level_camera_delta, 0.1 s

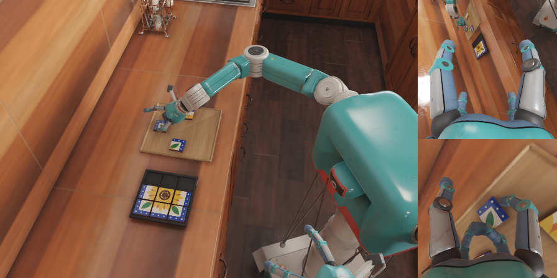R -179 1040 939, -64 75 14, 74 66 -16, 46, tips 0 -76 122, 36 0 123, 0 -17 79, -36 0 123. L 177 700 258, -34 67 66, 92 37 10, 126, tips 0 73 123, 73 0 123, 0 -73 123, -73 0 123. Base. Camera 1076, 0 77 63, 100 0 0

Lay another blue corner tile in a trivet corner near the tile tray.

R500502500500499500501t500499500i500500500m500500500r500500500 L500500500 B500500500
